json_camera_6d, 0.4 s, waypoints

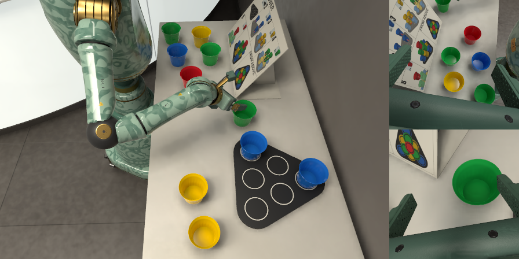R 131 -115 988, 56 -3 83, 65 63 -42, 110. L 40 -709 1016, 11 99 12, -99 10 8, 110. Base. Camera 899, -1 -55 -83
{"right": {"position": [0.131, -0.115, 0.988], "rotation": [0.505, -0.778, -0.373, 0.654, 0.627, -0.423], "gripper": 0.110}, "left": {"position": [0.040, -0.709, 1.016], "rotation": [-0.064, 0.127, -0.990, -0.992, 0.104, 0.077], "gripper": 0.110}, "base": [0.000, 0.000, 0.000]}

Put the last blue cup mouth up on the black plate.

{"right": {"position": [0.055, -0.221, 1.073], "rotation": [0.275, -0.920, -0.278, 0.909, 0.343, -0.235], "gripper": 0.110}, "left": {"position": [0.040, -0.709, 1.016], "rotation": [-0.064, 0.126, -0.990, -0.992, 0.104, 0.077], "gripper": 0.110}, "base": [0.000, 0.000, 0.000]}
